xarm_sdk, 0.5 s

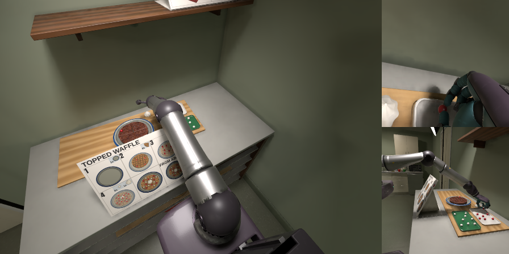R 838 -95 35, 13 -8 -99, 83 -54 16, 3, tips 18 33 106, 19 58 108, 7 44 70, -9 40 62, -21 40 56. Base. Camera 12 116 808, 56 -32 -76, -49 -87 0
arm.set_servo_cartesian([837.9, -94.9, 35.3, 171.0, 0.0, 56.9])
arm.set_gripper_position(24)
arm.move_thumb(17.7, 33.2, 106.3)
arm.move_index(18.7, 58.0, 108.1)
arm.move_middle(6.7, 43.7, 69.6)
arm.move_ring(-9.4, 39.9, 61.7)
arm.move_little(-20.7, 39.5, 55.8)
base.move(0.0, 0.0, 0.0)

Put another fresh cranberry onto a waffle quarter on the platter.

arm.set_servo_cartesian([794.9, -33.3, 68.6, 173.2, 0.2, 49.9])
arm.set_gripper_position(0)
arm.move_thumb(18.0, 35.5, 105.0)
arm.move_index(19.2, 54.3, 106.5)
arm.move_middle(6.8, 43.7, 66.7)
arm.move_ring(-10.4, 40.9, 59.3)
arm.move_little(-20.9, 40.4, 54.1)
base.move(0.0, 0.2, 0.0)
